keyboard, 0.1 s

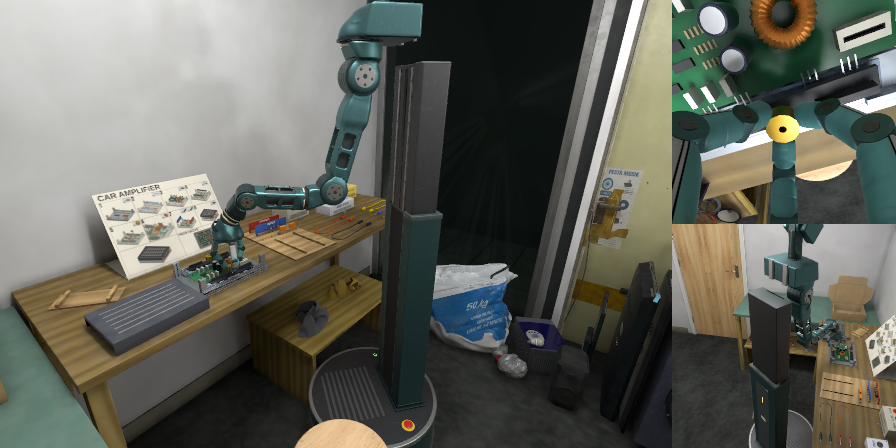R -342 526 1017, -1 100 0, 100 1 -1, 20, tips 0 -19 152, 15 9 152, -16 9 152. Base. Camera 1422, 0 35 94, 100 0 0

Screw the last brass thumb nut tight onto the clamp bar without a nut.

> f1 x15 middle 0 -1 0
